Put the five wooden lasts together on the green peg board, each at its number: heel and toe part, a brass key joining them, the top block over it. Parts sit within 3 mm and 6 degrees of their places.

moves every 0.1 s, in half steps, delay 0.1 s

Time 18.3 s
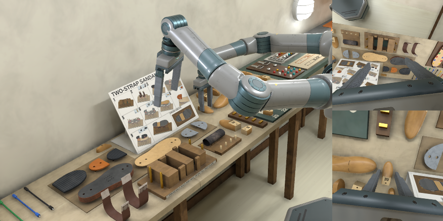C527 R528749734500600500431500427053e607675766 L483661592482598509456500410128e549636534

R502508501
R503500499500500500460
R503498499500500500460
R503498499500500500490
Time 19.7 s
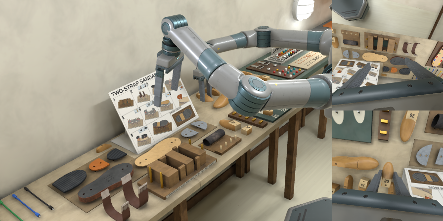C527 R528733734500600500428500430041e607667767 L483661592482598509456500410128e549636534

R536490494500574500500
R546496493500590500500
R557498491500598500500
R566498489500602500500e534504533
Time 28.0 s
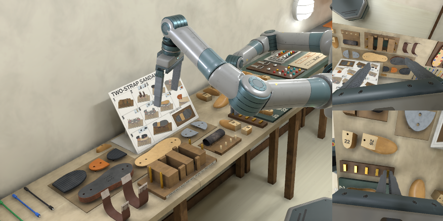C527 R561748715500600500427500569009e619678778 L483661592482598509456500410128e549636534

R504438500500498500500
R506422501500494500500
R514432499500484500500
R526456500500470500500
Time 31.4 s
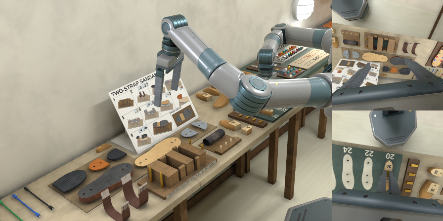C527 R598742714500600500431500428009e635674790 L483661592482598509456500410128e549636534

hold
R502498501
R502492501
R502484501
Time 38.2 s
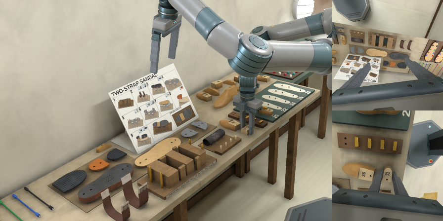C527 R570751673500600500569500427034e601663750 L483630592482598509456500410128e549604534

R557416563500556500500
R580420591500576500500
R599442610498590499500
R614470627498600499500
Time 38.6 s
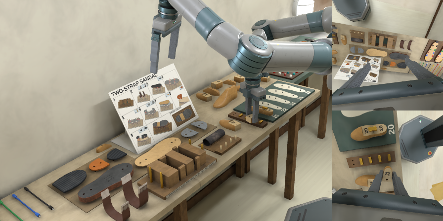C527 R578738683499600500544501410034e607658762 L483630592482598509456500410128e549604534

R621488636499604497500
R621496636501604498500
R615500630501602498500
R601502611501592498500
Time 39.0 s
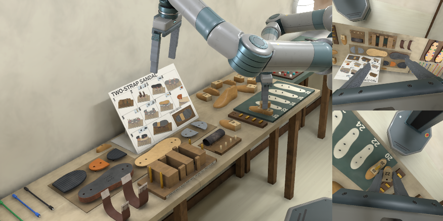C527 R598734706499600500484500401034e631659784 L483629593482598509456500410128e549604534

R581504590500578500500
R557514563500556500500
R539526540500536500500
R520540521501520498500
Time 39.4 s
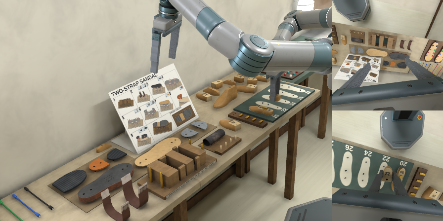C527 R613735723499600500439499421034e656660796 L483629592482598509456500410128e549604534

R508546510
R503538502
R503526499
R503512499
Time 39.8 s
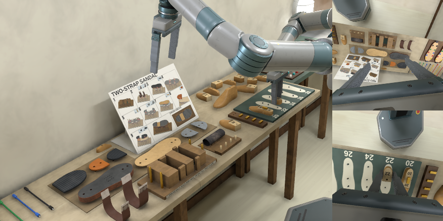C527 R615743726500600501432501427034e661663796 L483630592482598509456500410128e549604534

hold
hold
R500500500
hold
hold
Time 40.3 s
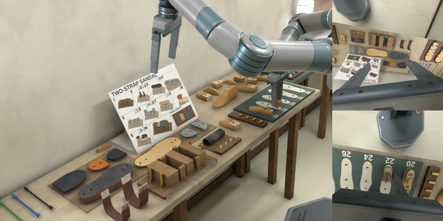C527 R615744726500600501432500427034e661664796 L483629593482598509456500410128e549604534

R503500499499504502500
R504502498499506502500
R504506498500506500500
R501508498
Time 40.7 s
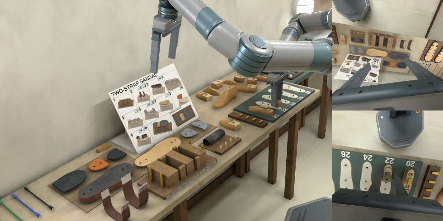C527 R615745726499600500431500428034e661665796 L483629592482598509456500410128e549604534

R500512500
R500514500
R502514501
R503512499
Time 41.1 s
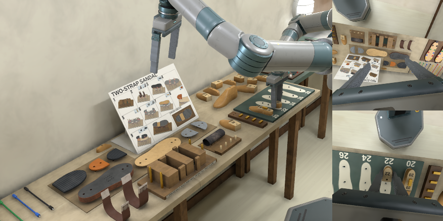C527 R615747726500600500430500429034e661666795 L483629592482598509456500410128e549604534

hold
hold
hold
R503502499497500501512
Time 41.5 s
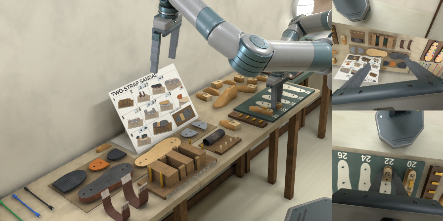C527 R615748726500600501430501429034e661667795 L483629592482598509456500410128e549604534

hold
hold
R502498501500500500500
R502496501
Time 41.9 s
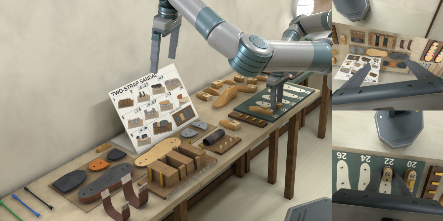C527 R615749726500600500430500429046e662667795 L483629593482598509456500410128e549604534

R502482501
R502464501
R501434503e491460511
R502414508
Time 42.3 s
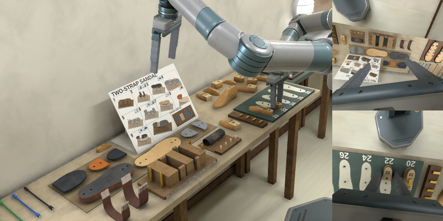C527 R615745726500600500430500429046e661666796 L483629593482598509456500410128e549604534

R503418525
R505438545500500500503
R502466577500498500500
R504486604500498500504
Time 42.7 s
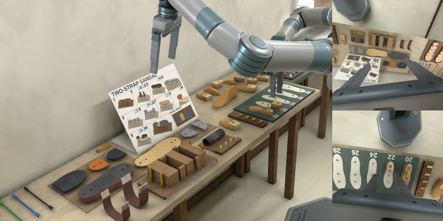C527 R615732731499600500430500429049e663656799 L483630592482598509456500410128e549604534

R503496636500498500500
R504500657500498500505
R502498673500496500500
R503500678500496500503e589460508
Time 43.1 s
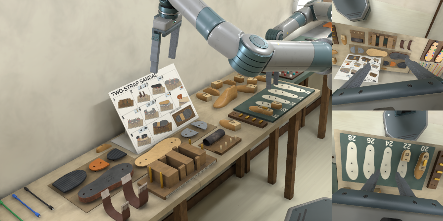C527 R615731755500600500431500428058e681649803 L483629593482598509456500410128e549604534

R504498681502496501500
R504500681502496501500
R503500678502496501500
R505502672502496501500
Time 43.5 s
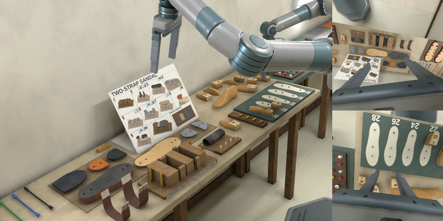C527 R615731787500600499433499426061e696643804 L483629593482598509456500410128e549604534

R503510655502496501500
R504520634
R502528604503498499500
R501532575503498499500
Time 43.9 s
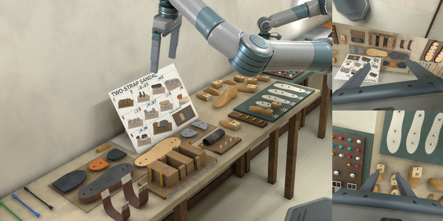C527 R616734814500600499434499425061e698643804 L483629593482598509456500410128e549604534

R499528544
R501522522
hold
hold
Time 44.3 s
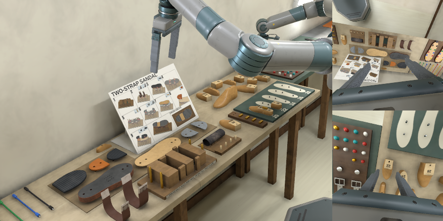C527 R616739822500600499435499424061e695645804 L483629593482598509456500410128e549604534

hold
hold
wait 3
R499498497
Re490496501
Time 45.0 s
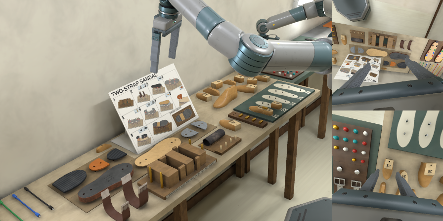C527 R616739822500600500435500424061e695645804 L483629593482598509456500410128e549604534

hold
R501498498
hold
hold
R504520498
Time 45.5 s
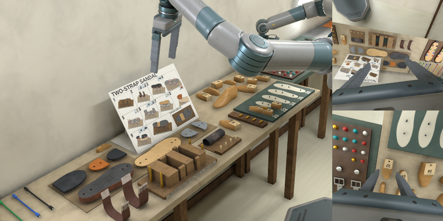C527 R615739822500600500435500424061e695644804 L483629593482598509456500410128e549604534

R504544498
R503562499
R500560500
R502544501
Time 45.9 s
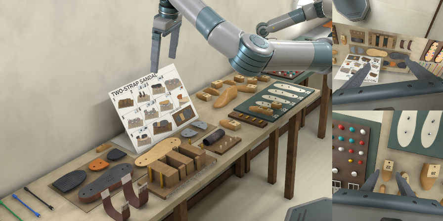C527 R616745822500600500435500424061e693646804 L483629593482598509456500410128e549604534

R503524499
hold
R501500498502500501460
R501498498500500500460
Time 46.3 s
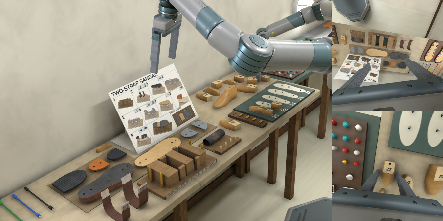C527 R616751822500600500435500424061e692649804 L483629593482598509456500410128e549604534

R501498498500500500460
R501498498500500500490
R501496498500500500490
R503484499500500500490
R502468497
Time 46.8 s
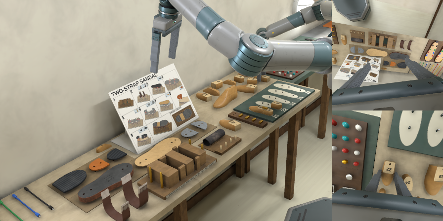C527 R616751822500600500435500424046e692649804 L483629593482598509456500410128e549604534

R500446488
R496434472
R493446446
R487466419
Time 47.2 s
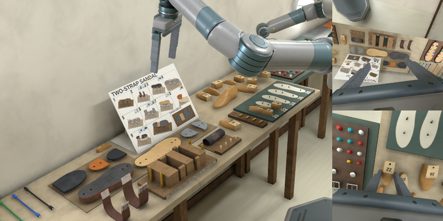C527 R615742819500600500434500424046e694646804 L483629593482598509456500410128e549604534

R481486385e487496502
R477494359
R474496336
R471498325
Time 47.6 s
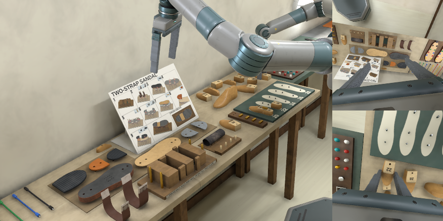C527 R612740799500600501435500424046e693645804 L483629593482598509456500410128e549604534

R472498321497498501500
R470498320e415528493
R471498325e401532486
R474498336e395536480
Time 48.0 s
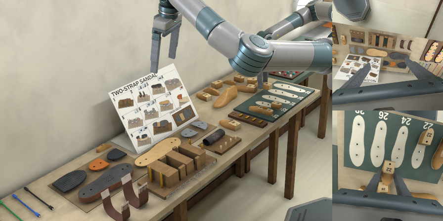C527 R607740767500600500435500424046e683649803 L483629593482598509456500410128e549604534

R478498360e401534477
R482500384e414532475
R489506418e435524479
R493512446500498500500
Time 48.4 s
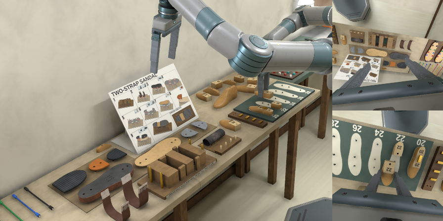C527 R602740743500600500435500424046e666655800 L483629592482598509456500410128e549604534

R498518473
R499522490
R501518498
R502512501
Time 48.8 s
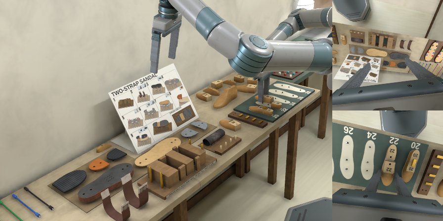C527 R601743738500600500436500423046e660658798 L483629593482598509456500410128e549604534

hold
R503502499
hold
hold
hold
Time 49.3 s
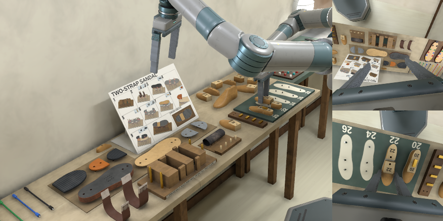C527 R602745738500600500436500423046e660659797 L483629592482598509456500410128e549604534

hold
hold
R503498502
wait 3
R507500497
R510504495
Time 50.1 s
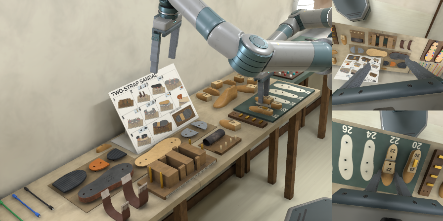C527 R602745738500600500436500423046e660659797 L483629593482598509456500410128e549604534

R510506495
R507508497
R503512499
R502514501
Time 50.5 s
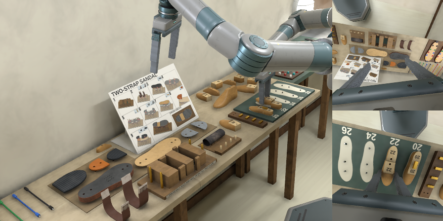C527 R603746738500600500436500423046e661660797 L483629592482598509456500410128e549604534

R502514501
R502512501
R503506499
hold
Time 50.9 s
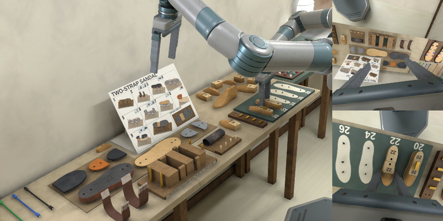C527 R603748738500600500436500423046e661661797 L483629592482598509456500410128e549604534

hold
R503502499500502500512
hold
hold
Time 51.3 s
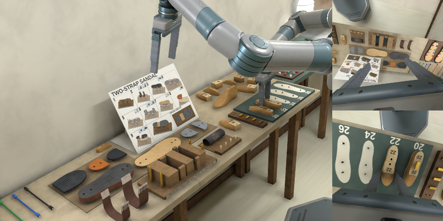C527 R603748738500600500435500424057e661661797 L483629592482598509456500410128e549604534

hold
R502496501
R502482501
R502462501
R498430496500506500500
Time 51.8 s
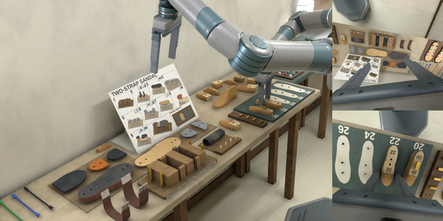C527 R603748738500600500435500424058e661661797 L483629593482598509456500410128e549604534

R492404490500516500497
R478398482500534500500
R468410471500552500488
R453442457500572500500e431490479
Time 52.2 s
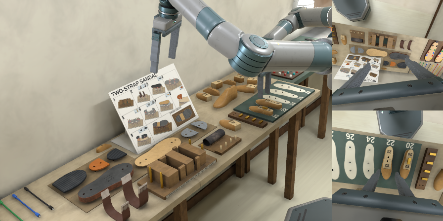C527 R601734736500600500428500430055e659655798 L483629593482598509456500410128e549604534

R441470447500586500484e417506467
R425488435498596499500e403518455
R416496427498602499500
R412500425500604500500
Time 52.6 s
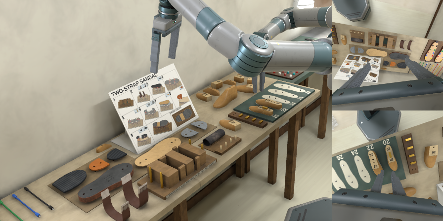C527 R591726728500600500404500472027e645655793 L483629592482598509456500410128e549604534

R416506427502604501500
R427522436501598503500
R439540446499590502497
R457558459499572502500
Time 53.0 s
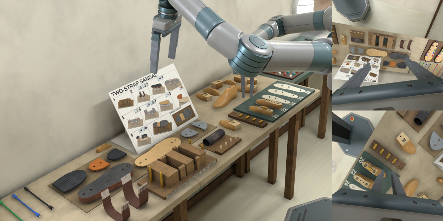C527 R576728715501600500406501533027e628661781 L483630592482598509456500410128e549604534

R468566471499554502500
R481558481501534503500
R489542491501518503500
R498522499
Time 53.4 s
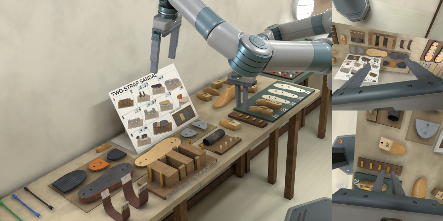C527 R569738709501600500424501565024e624670774 L483629592482598509456500410128e549604534

R502508501
hold
hold
R502512501500502500500
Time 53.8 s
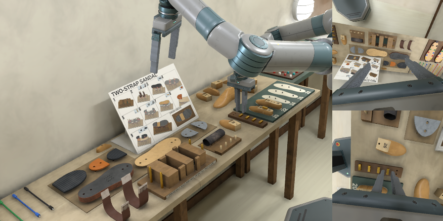C527 R568741708500600500426500568024e624672773 L483629592482598509456500410128e549604534

R502526501
R502534501
R502528501
R502518501
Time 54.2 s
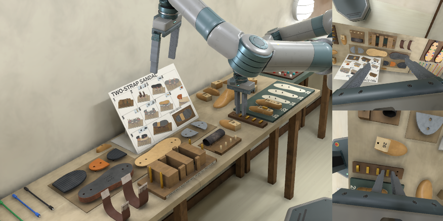C527 R568746708500600500427500568024e624674772 L483629592482598509456500410128e549604534

hold
hold
R502500501499500502477
hold
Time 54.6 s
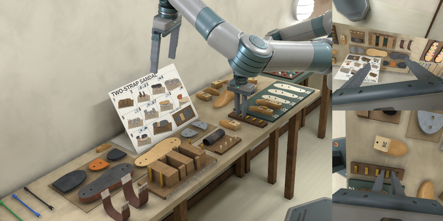C527 R568748708500600500427500568024e625675772 L483629592482598509456500410128e549604534

hold
R504498500500500500500
R504496500
R503482499
R502464501
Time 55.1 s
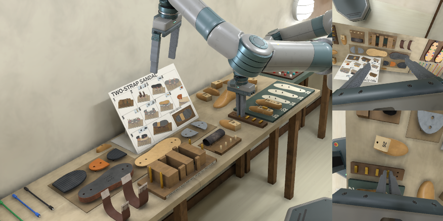C527 R568748708500600500427500568009e625675772 L483629592482598509456500410128e549604534

R509438505500492500500
R518422509500482500500
R534430517500462500500
R553452525500444500500
